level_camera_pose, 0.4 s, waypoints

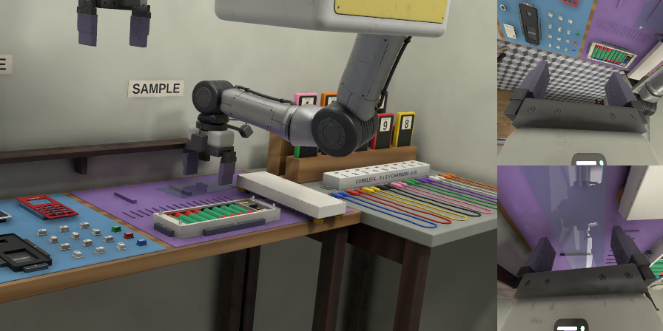R -59 368 1503, -1 100 -1, 78 0 -63, 94. L -224 73 1202, 0 100 0, 68 0 73, 94. Base. Camera 405, 2 22 98, 100 -9 0
R485592626499600499578500437094 L444518551500600500568500573094 B500500500

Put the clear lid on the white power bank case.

R486597627499600499578500437094 L444518550500600500568500573094
